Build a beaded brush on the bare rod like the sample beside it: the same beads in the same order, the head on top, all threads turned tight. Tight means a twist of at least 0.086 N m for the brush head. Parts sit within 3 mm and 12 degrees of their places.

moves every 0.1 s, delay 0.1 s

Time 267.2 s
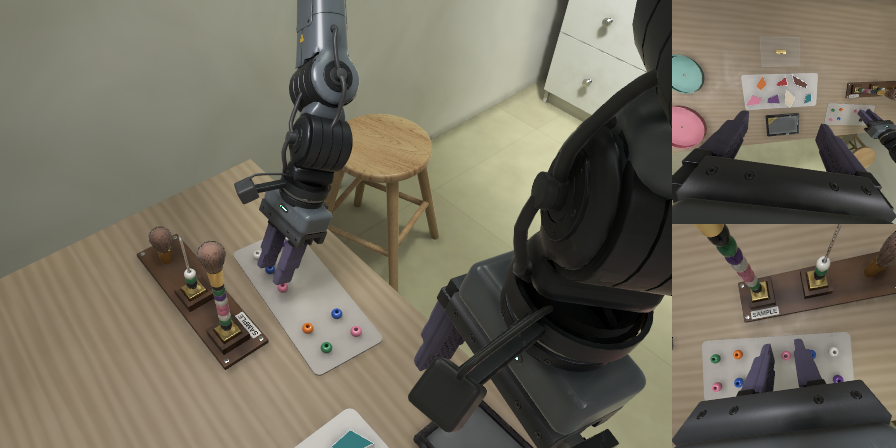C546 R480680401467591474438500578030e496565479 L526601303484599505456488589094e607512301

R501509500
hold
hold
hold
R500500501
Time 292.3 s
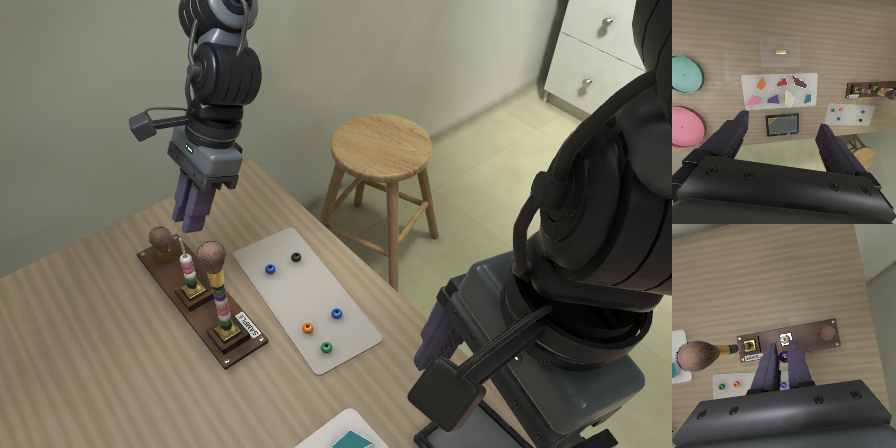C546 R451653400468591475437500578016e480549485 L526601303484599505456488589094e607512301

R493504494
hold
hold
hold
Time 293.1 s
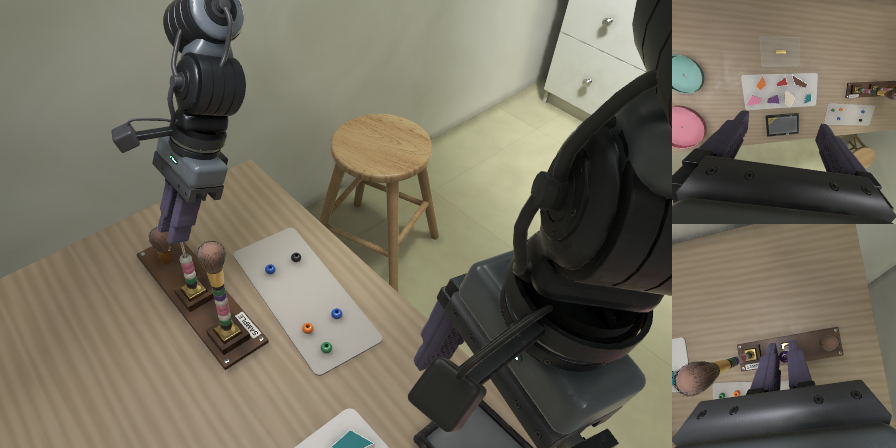C546 R447655397468591475437500578016e480551482 L526601303484599505456488589094e607512301

R501515500
R500520500
R500519499
R500515500500500500514
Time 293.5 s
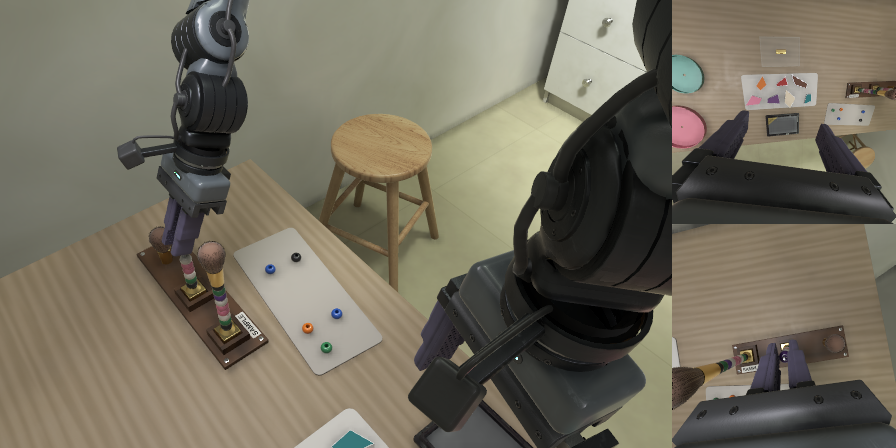C546 R447661397468591475437500578016e482555479 L526601303484599505456488589094e607512301

R500509500
R500503500
hold
hold
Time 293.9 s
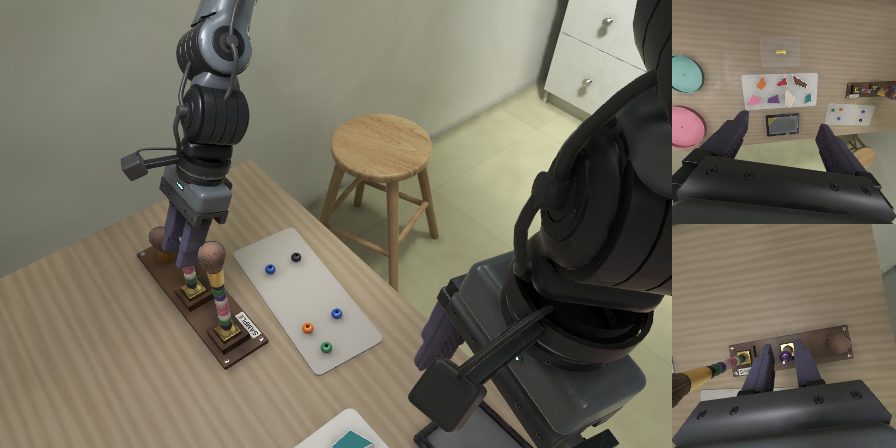C546 R447665397468591475437500578030e483557477 L526601303484599505456488589094e607512301

hold
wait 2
R510500508e505499509
R521500514
R533503508
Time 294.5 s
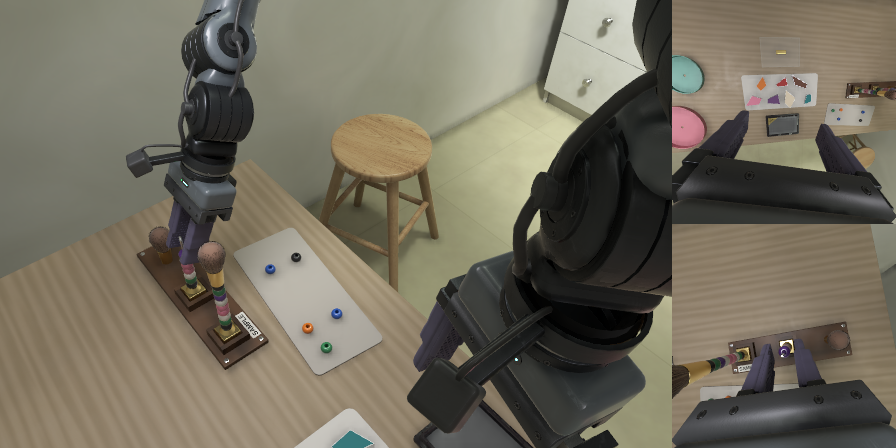C546 R450665399468591475437500578030e484557479 L526601303484599505456488589094e607512301

R538506494499500500500
R543509480499500500500
R544511473
R545511467499500501500
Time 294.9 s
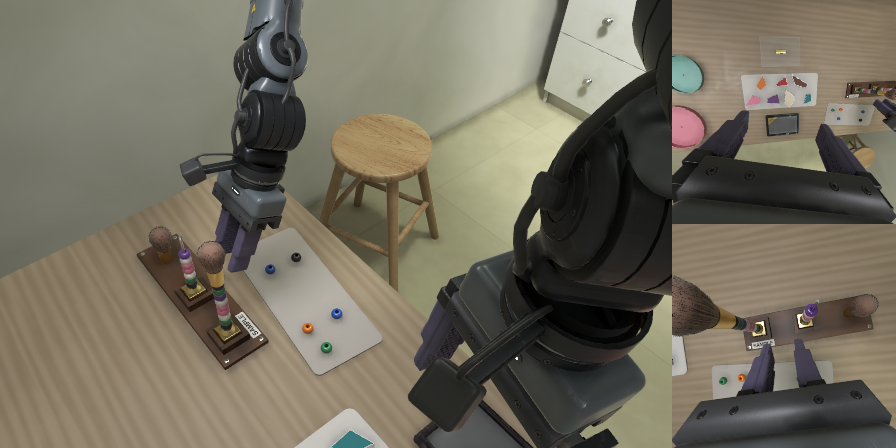C546 R467668395468591474437500578030e489560481 L526601303484599505456488589094e607512301

R544510467e522525478
R544510468499500501500
R541510470
R534509476500500501500
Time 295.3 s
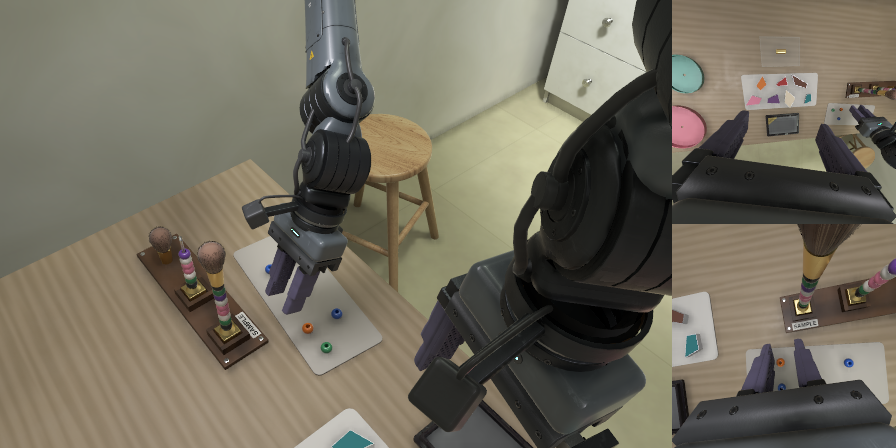C546 R487673381467590473437500578030e498570471 L526601303484599505456488589094e607512301

R525509483500500501500
R515512490
R509516495
R505517498
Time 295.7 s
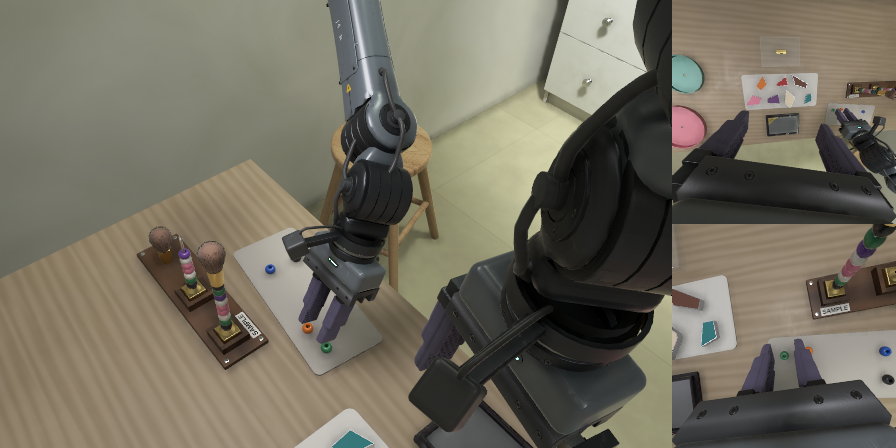C546 R496678374466590473438500578030e503576462 L526601303484599505456488589094e607512301

R503516500
R501509500
R501503501
hold
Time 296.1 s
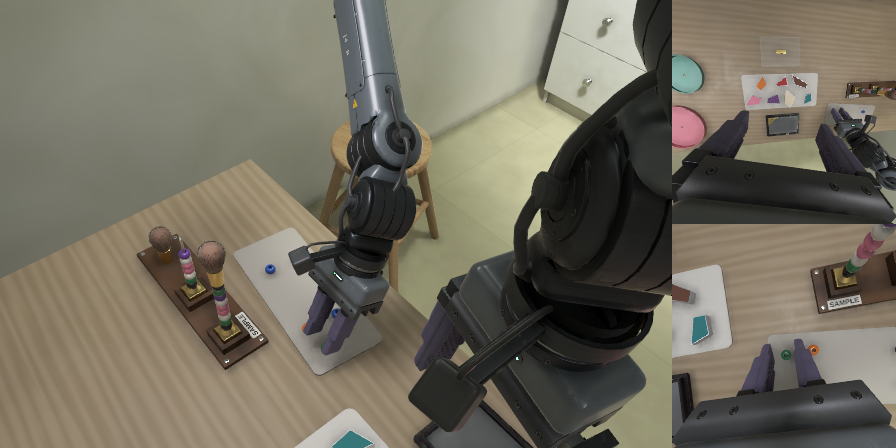C546 R497683374466590473438500578030e506578458 L526601303484599505456488589094e607512301

hold
R500508500
R500515500
R500514499
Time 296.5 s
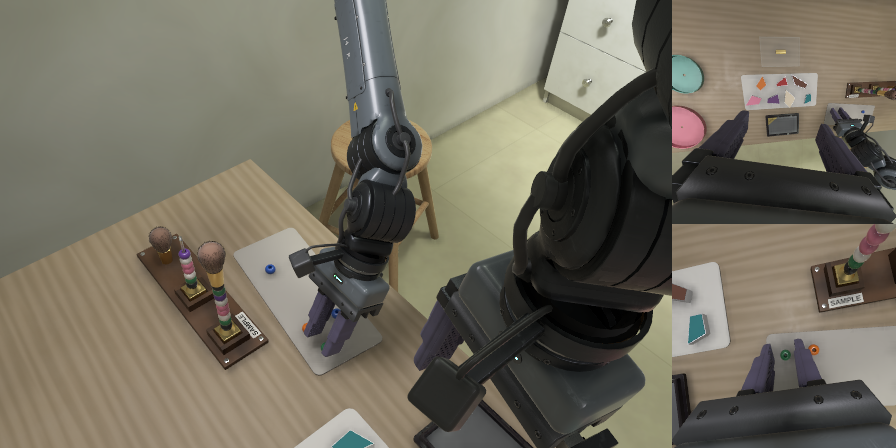C546 R498686374466590473438500578030e507578458 L526601303484599505456488589094e607512301

R500509500
R500505500
hold
hold
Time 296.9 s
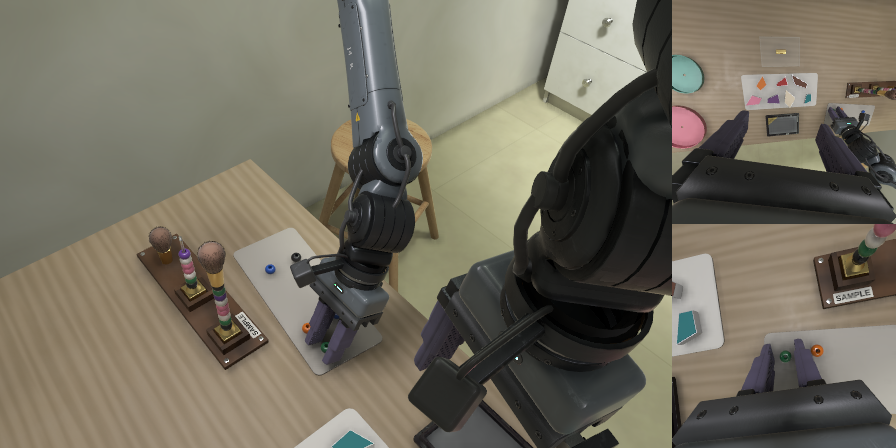C546 R498689374466590473438500578030e508579455 L526601303484599505456488589094e607512301

R500500501500500500483
R500500501
hold
hold
hold
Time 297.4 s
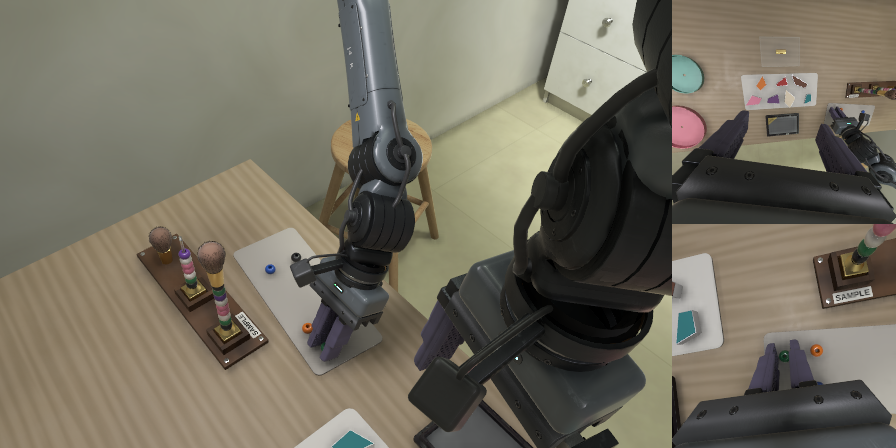C546 R498689374466590473438500578016e508579455 L526601303484599505456488589094e607512301

hold
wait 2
R499487500e498497509
R496475503e492494518
R485471511
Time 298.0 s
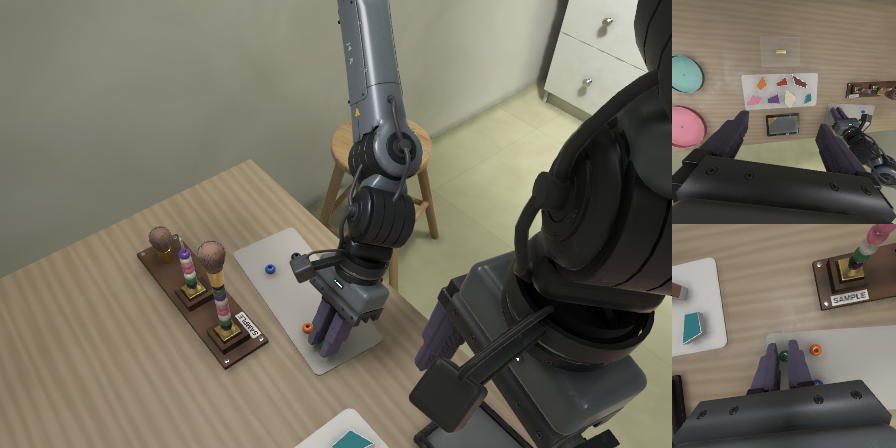C546 R498685374466590473438500578016e508579457 L526601303484599505456488589094e607512301

R474472519
R465474526
R461476529
R459477530
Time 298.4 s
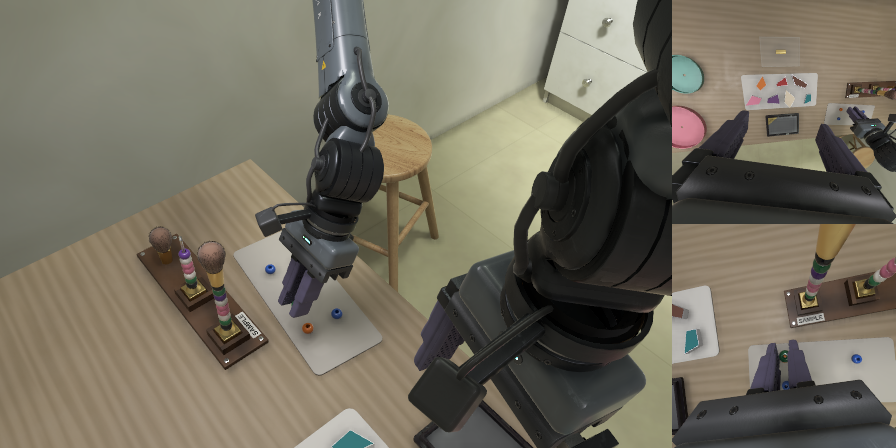C546 R485673383466590473438500578016e499572469 L526601303484599505456488589094e607512301

R459478530
R460478531e481471526
R460477530
R460476524
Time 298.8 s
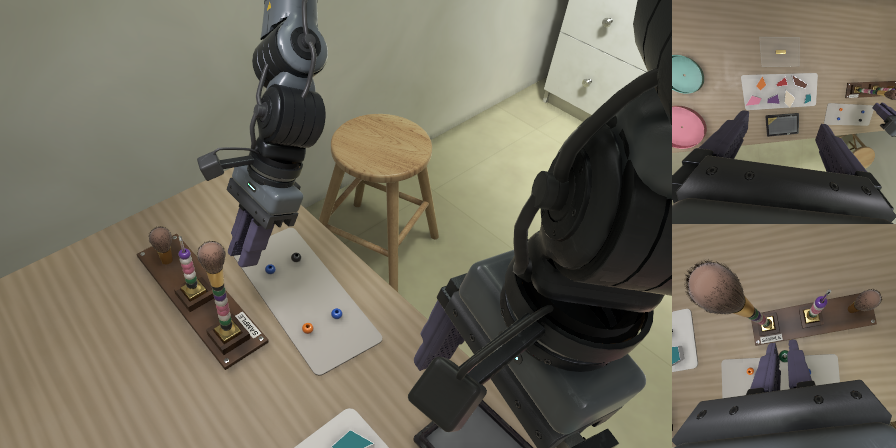C546 R468663397466590473438500578016e489559482 L526601303484598505456488589094e607512301

R461475515
R468479501
R476487490
R482496485
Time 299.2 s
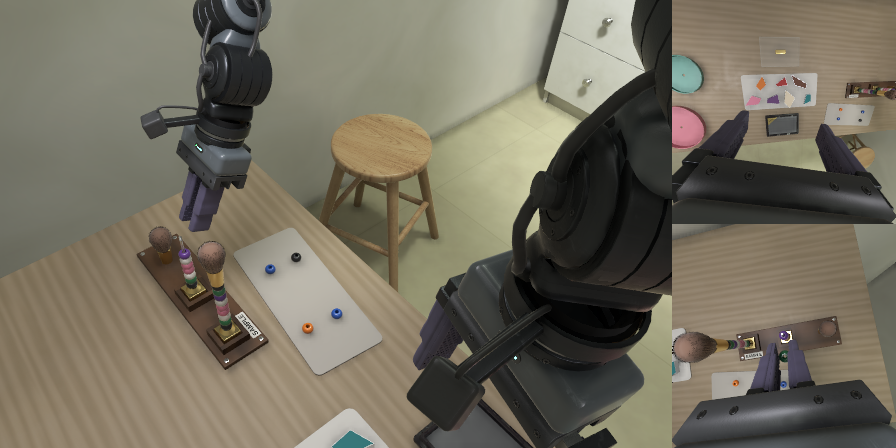C546 R452654401466590473437500578016e481548486 L526601303484598505456488589094e607512301

R486502488
R493503494
R498502498
hold
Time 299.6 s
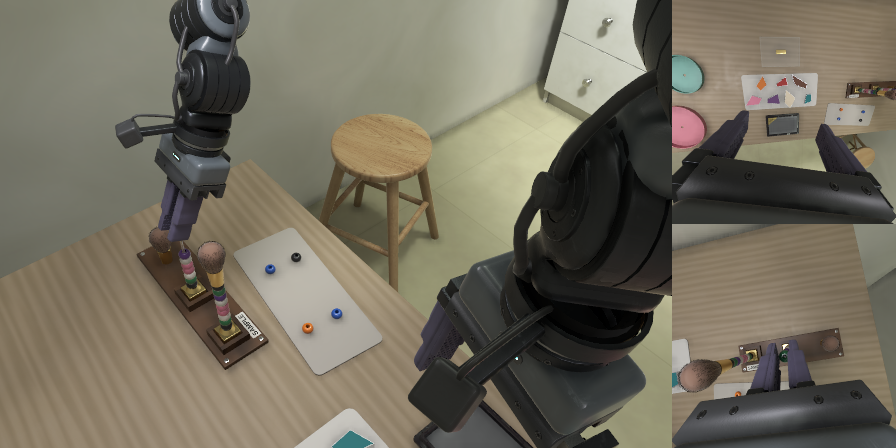C546 R448654397466590473438500578016e480550483 L526601303484599505456488589094e607512301

hold
R500502500
R500504501
R500506501
R499508500
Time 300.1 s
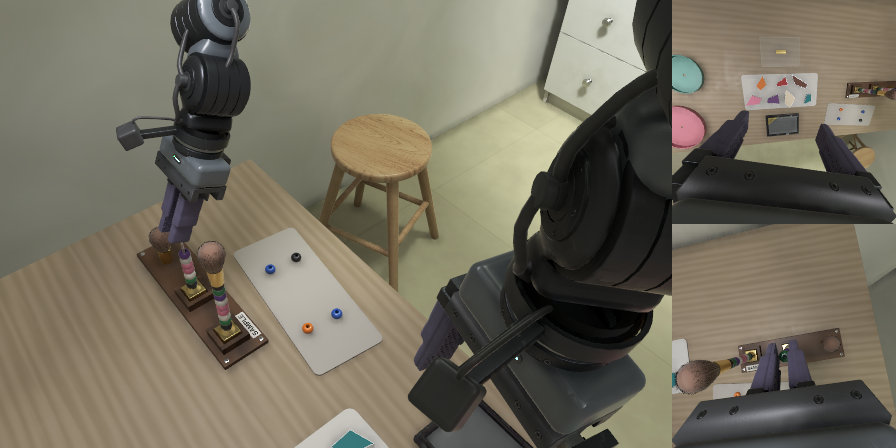C546 R448655397466590473438500578016e480551482 L526601303484599505456488589094e607512301

R500511499
R501514500
R501513500
R500510500500500500514
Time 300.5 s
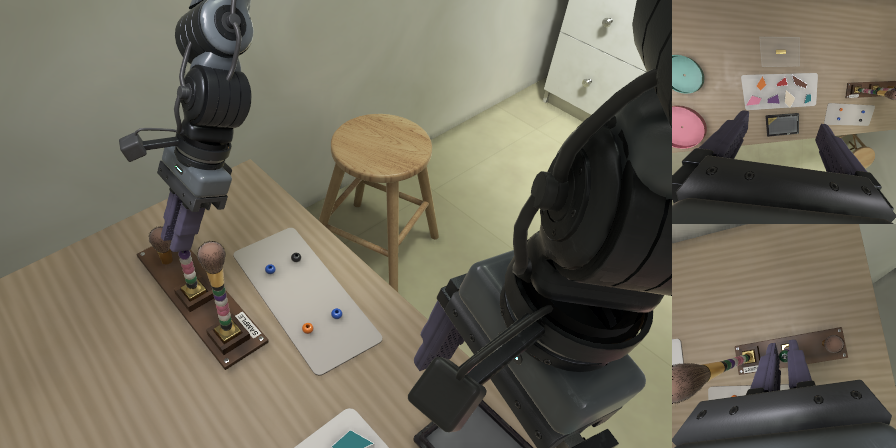C546 R448660397466590473438500578016e482553480 L526601303484599505456488589094e607512301

R500506500
hold
hold
hold
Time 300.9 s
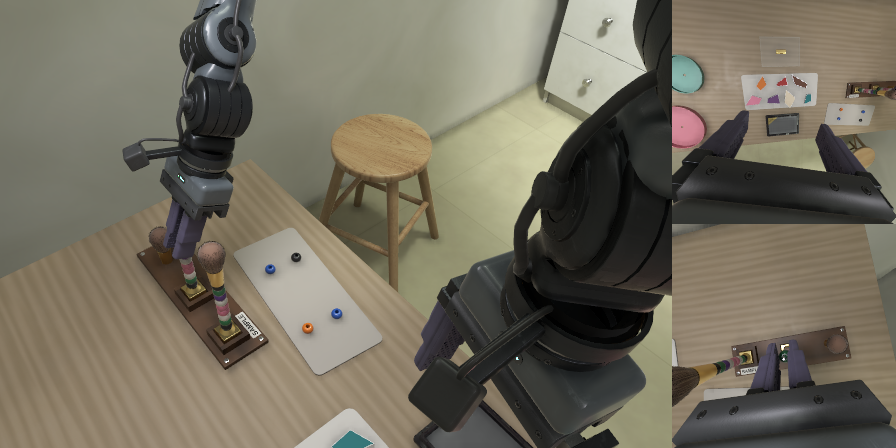C546 R447663397466590473438500578017e482555479 L526601303484599505456488589094e607512301

hold
hold
hold
R509500507
R519500515
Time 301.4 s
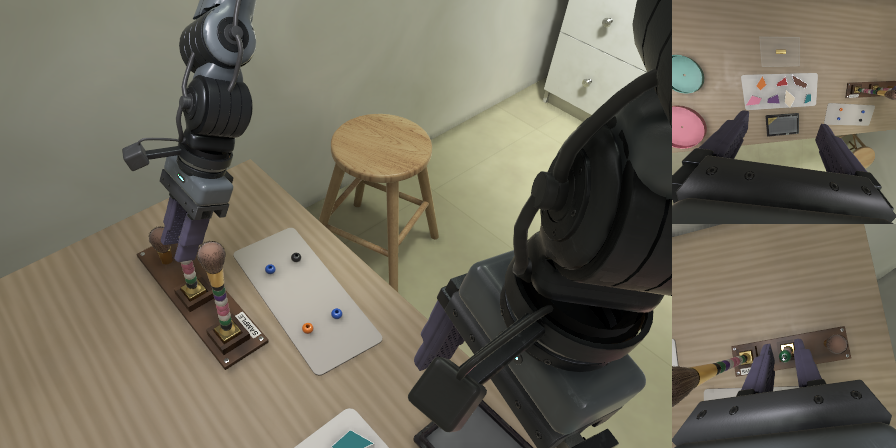C546 R448662397466590473438500578030e482555479 L526601303484599505456488589094e607512301

R528505521e508496517
R534509521
R541515521
R543518520501500499500
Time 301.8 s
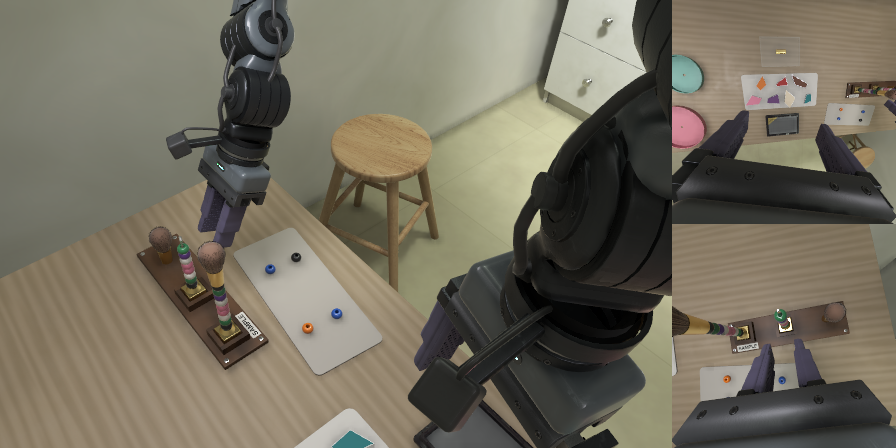C546 R461665406466590473438500578030e485553486 L526601303484599505456488589094e607512301

R543520519
R539518517501500499500
R531516514
R521514509501500499500
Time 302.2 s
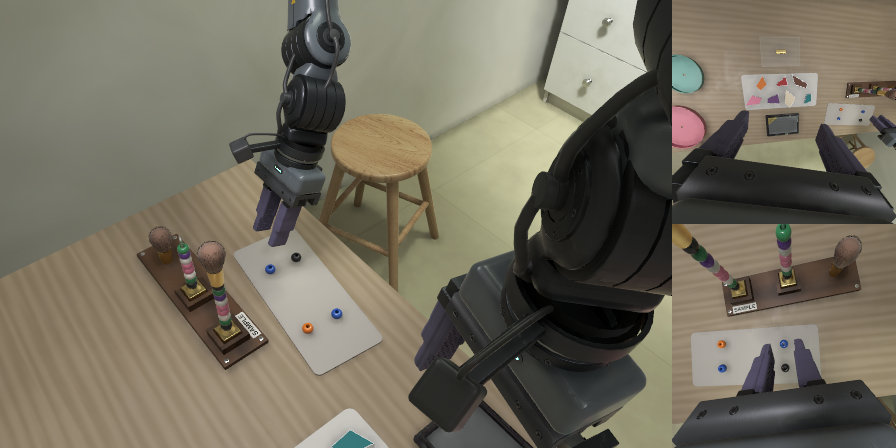C546 R479673414468591474438500578030e492556489 L526601303484599505456488589094e607512301

R513515505
R508516503
R505517502
R503515500
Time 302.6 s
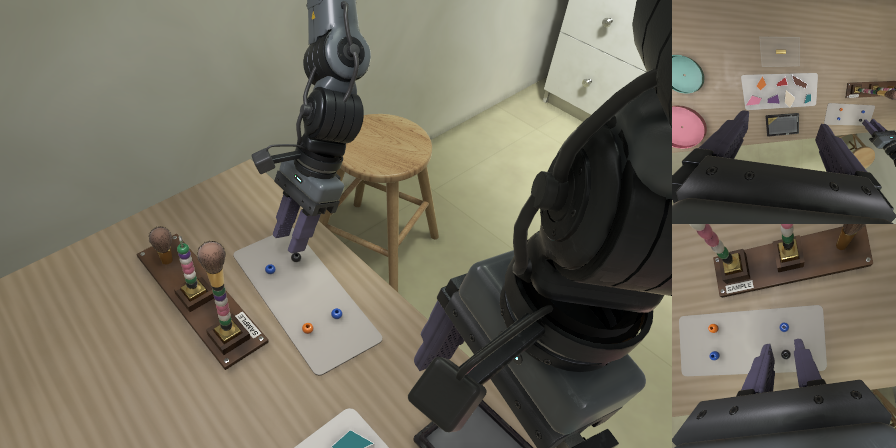C546 R484680416468592475437500578030e497560488 L526601303484599505456488589094e607512301

R501508500
hold
hold
R500500500
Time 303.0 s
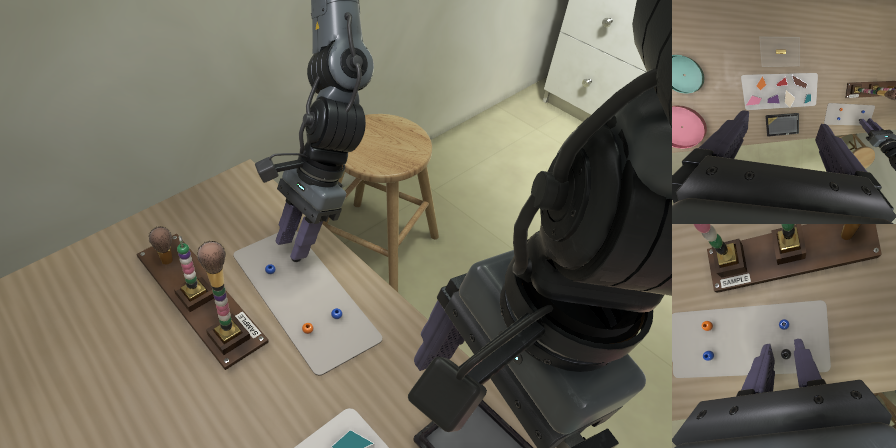C546 R485683416468591475438500578030e498562486 L526601303484599505456488589094e607512301

R500502500
R500508500
R500514500
R500514500
R500510500
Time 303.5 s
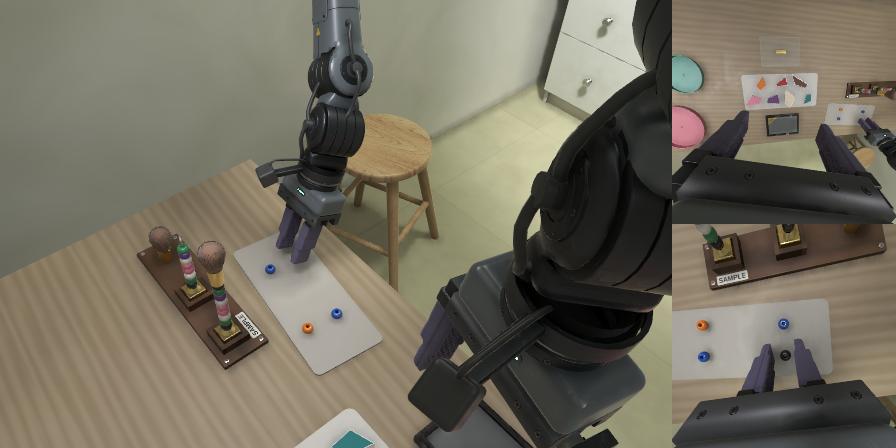C546 R485687416468591475438500578030e500564485 L526601303484599505456488589094e607512301

hold
hold
R500500501500500500483
hold
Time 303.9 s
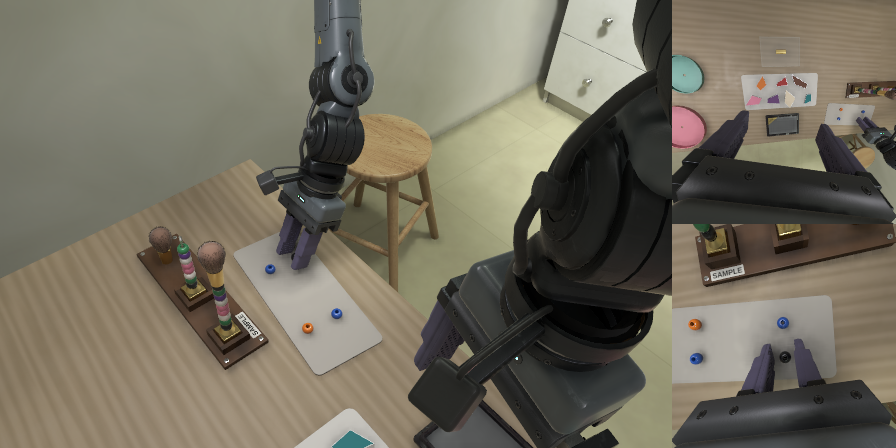C546 R485689416468591475438500578030e501566483 L526601303484599505456488589094e607512301

hold
hold
hold
hold
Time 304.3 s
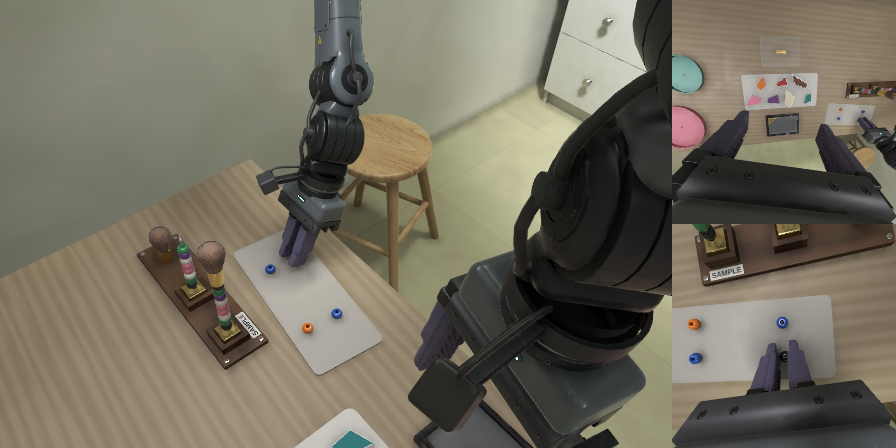C546 R485689416468591475438500578016e501566483 L526601303484599505456488589094e607512301

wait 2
R500488499e498494507
R497476498e493487513
R487469494
R478466488
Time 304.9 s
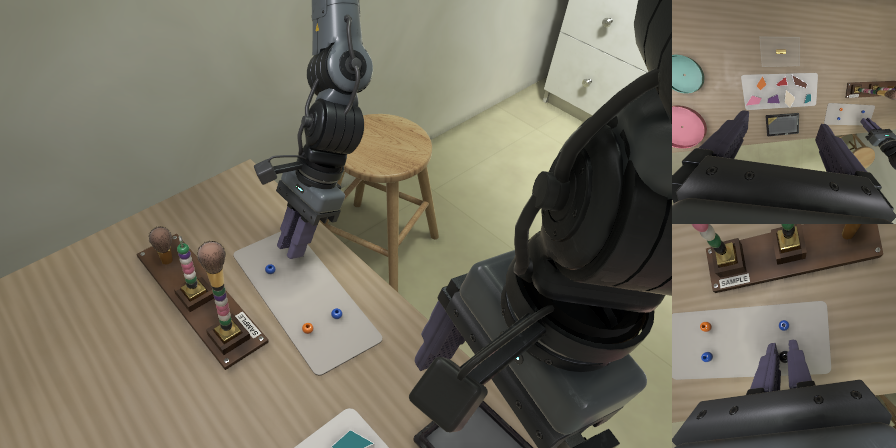C546 R484684416468591475437500578016e499563486 L526601303484599505456488589094e607512301

R469465483
R464467482
R462467481
R463467480
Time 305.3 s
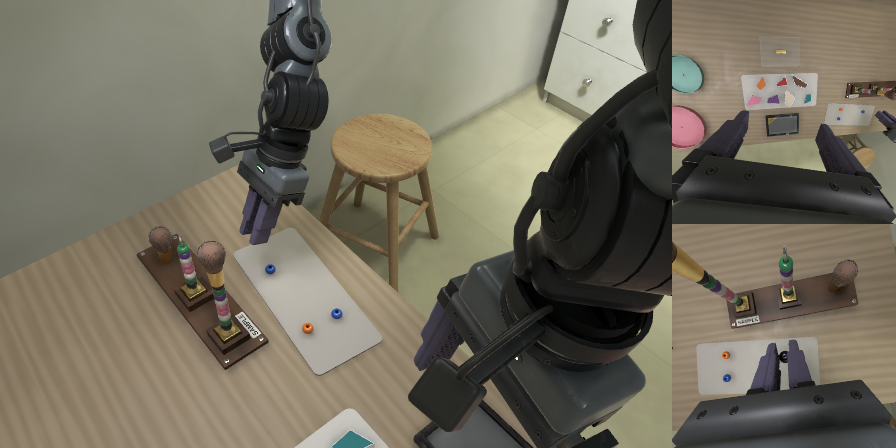C546 R470667409468591475438500578016e490555488 L526601303484599505456488589094e607512301

R464469481
R468473483
R473481486
R478490488
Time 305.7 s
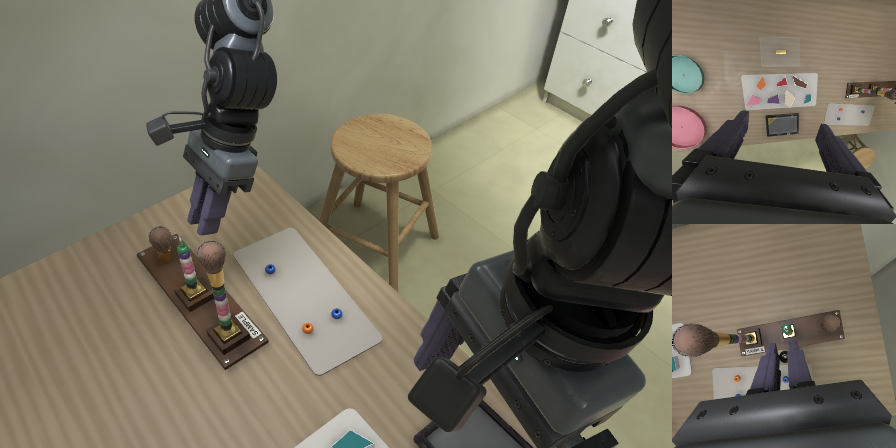C546 R455654401468591475438500578016e481549486 L526601303484599505456488589094e607512301

R482498490
R486504492
R492504496
hold
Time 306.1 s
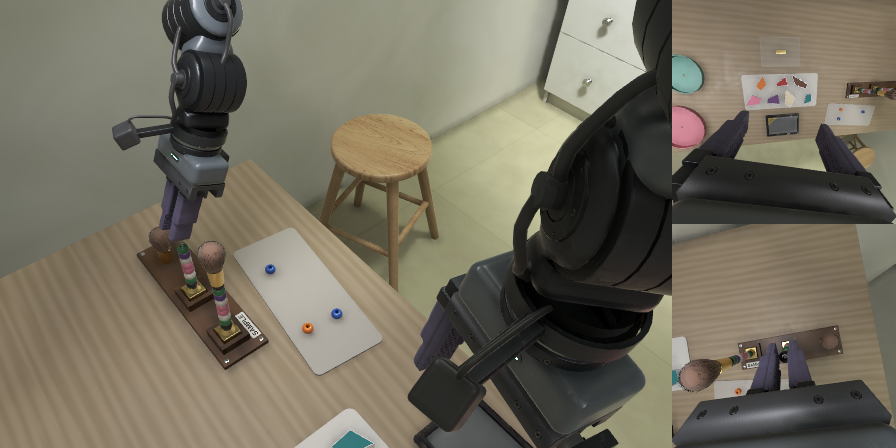C546 R448654397468591475438500578016e479550482 L526601303484599505456488589094e607512301

hold
hold
R500502500
R500504500
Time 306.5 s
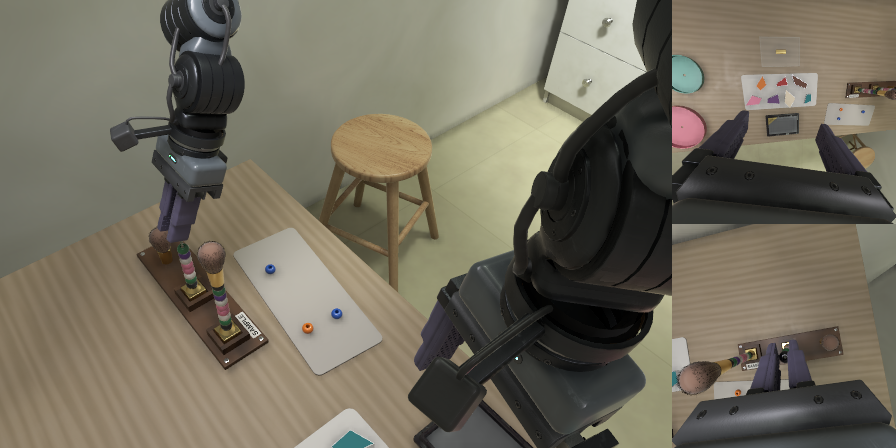C546 R447654397468591475437500578016e479551481 L526601303484599505456488589094e607512301

R500506499
R500507499e505506499
R500510500
R501512501500500500514
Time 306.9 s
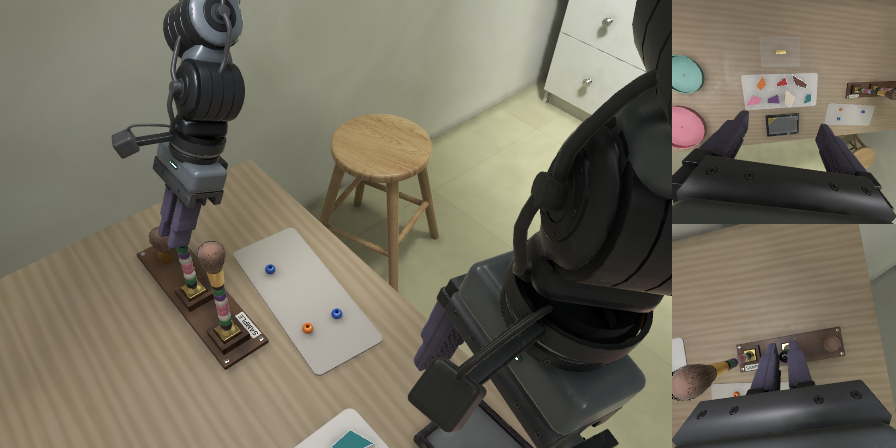C546 R447656397468591475438500578016e480552481 L526601303484599505456488589094e607512301

R500507500
hold
hold
hold
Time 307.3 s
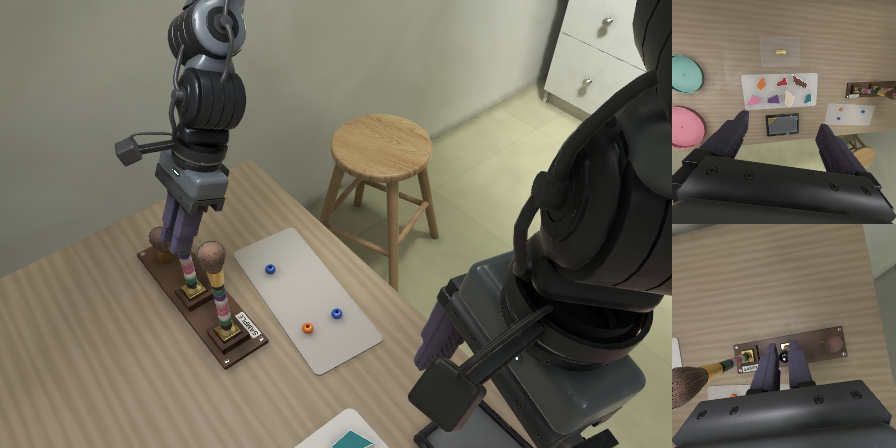C546 R447660397468591475438500578024e482554480 L526601303484599505456488589094e607512301

hold
hold
hold
R510499508
R518497517500500499503
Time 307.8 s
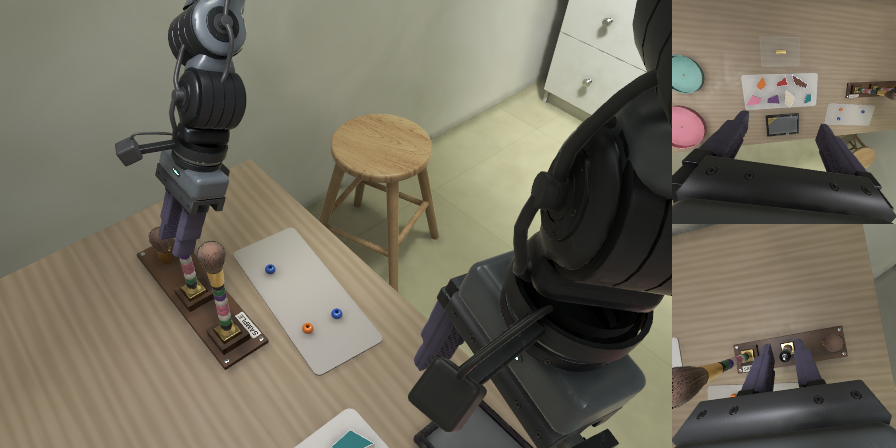C546 R448659397468591475438500578030e482554480 L526601303484599505456488589094e607512301

R513497527502500497500
R499497530504501495511
R478500528506502492500
R464504525508502489514
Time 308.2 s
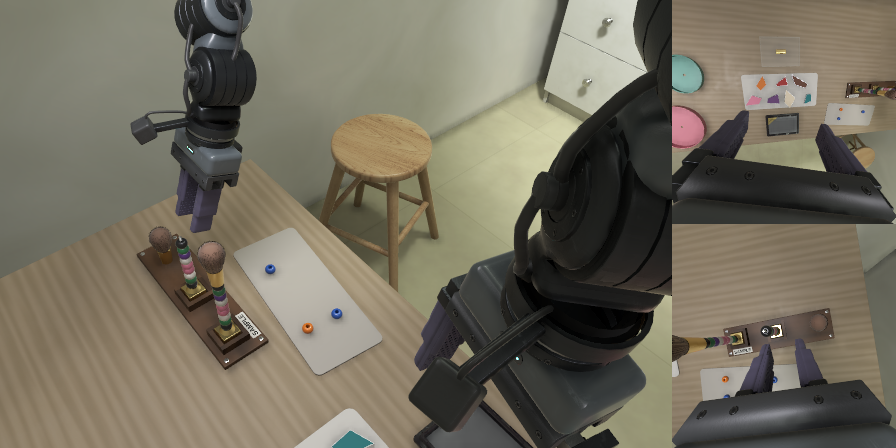C546 R451658409474594479438500579040e480548486 L526601303484599505456488589094e607512301

R463506519510503487500
R472509514510503487500
R485516507509503487500
R493521501509502489500
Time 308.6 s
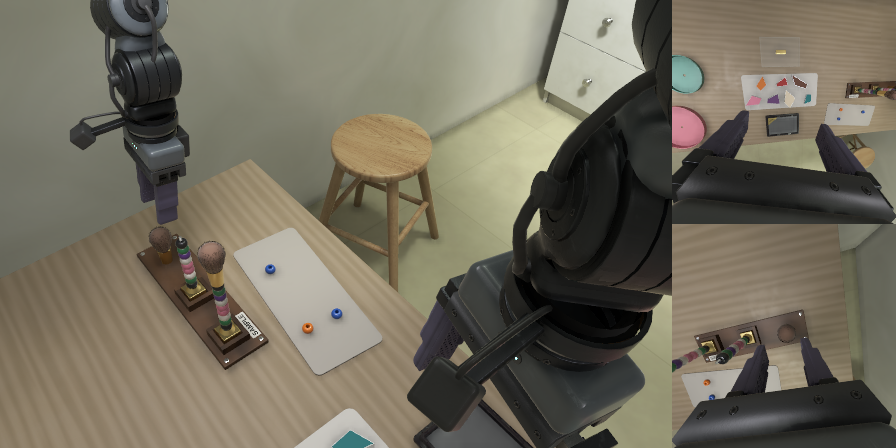C546 R437662417491599493442501581047e475549477 L526601303484599505456488589094e607512301

R497521497506501493500
R497518496
R498511499
hold
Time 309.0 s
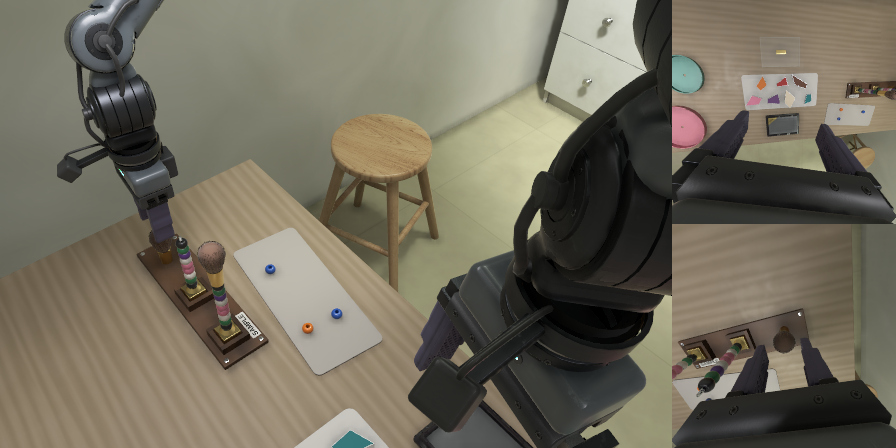C546 R435671416500600500443500582047e474556462 L526601303484599505456488589094e607512301

hold
R500500501
hold
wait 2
R500509500
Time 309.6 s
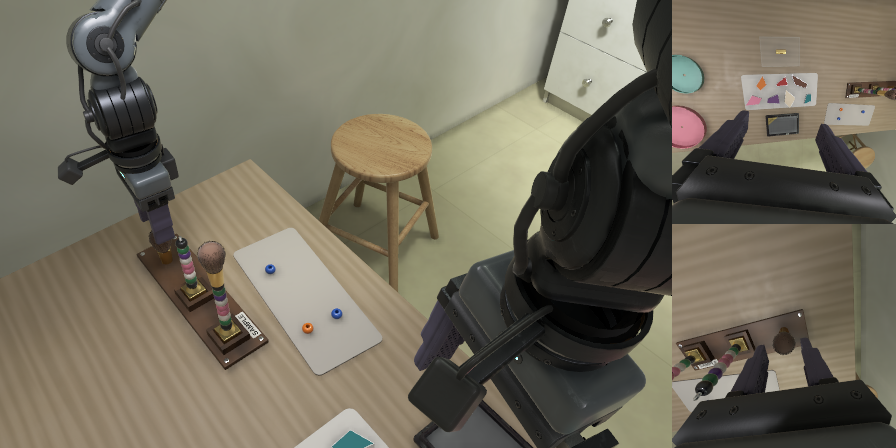C546 R435671416500600500443500582047e475556461 L526601303484599505456488589094e607512301

R500518500
R501522499
R500521500
R499519501
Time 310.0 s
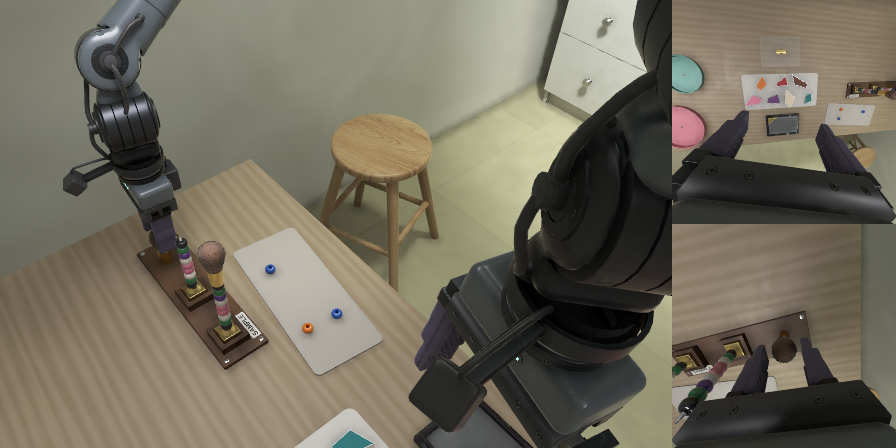C546 R435677416500600500443500582047e476559456 L526601303484599505455488589094e607512301

R500515500
R500508499
hold
hold
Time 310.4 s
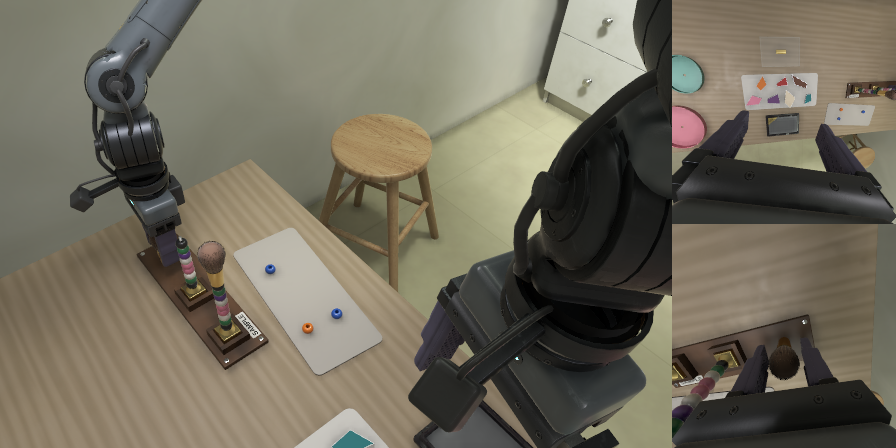C546 R435684416500600500443500582047e477562450 L526601303484599505456488589094e607512301

R500500501500500500483
hold
hold
hold
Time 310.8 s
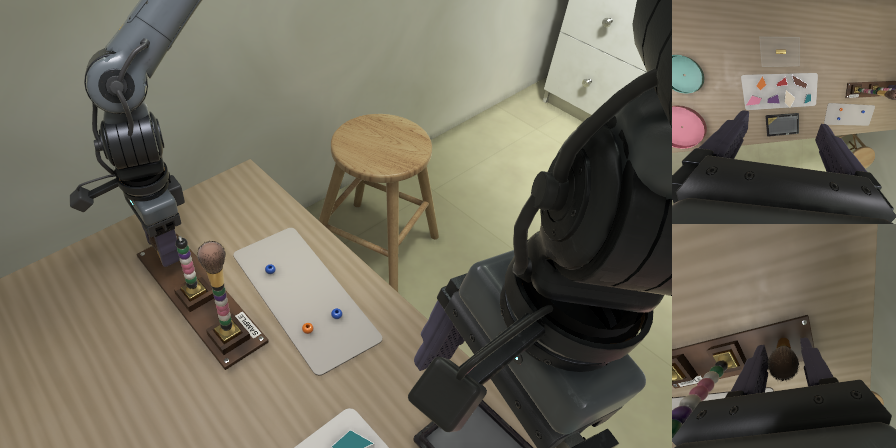C546 R435684416500600500443500582047e477562450 L526601303484599505456488589094e607512301

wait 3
R500500500500500500496
hold
hold
R500498500
R500496500
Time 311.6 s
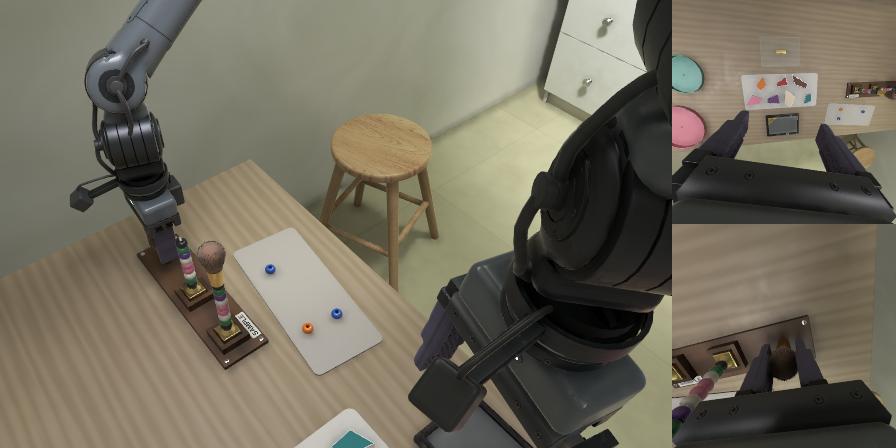C546 R435684416500600500443500582033e477562450 L526601303484599505456488589094e607512301

R500492500
R500488500
R500478500500499500500
R500469500500497499500e494488525
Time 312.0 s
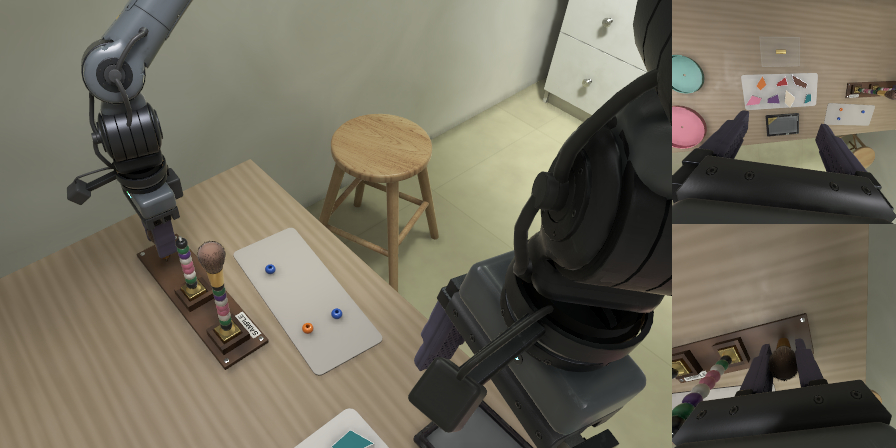C546 R435679416500600500443500582033e477560454 L526601303484599505456488589094e607512301

R499460500500496499500e492484527
R500455500500496500500e490480526
R501453499500495500500
R503456496500495499500
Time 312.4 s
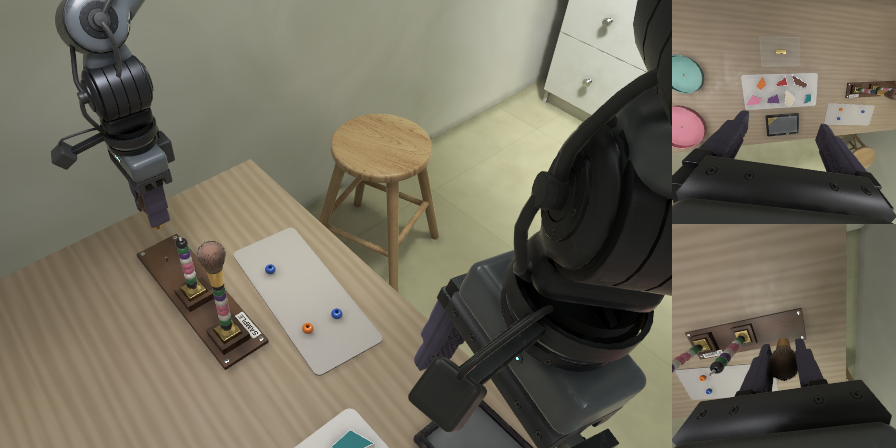C546 R435661416499600500438500578033e473553466 L526601303484598505456488589094e607512301

R511465487500495499500
R518477478500495499500
R523490472500495500500
R522498472500495500500
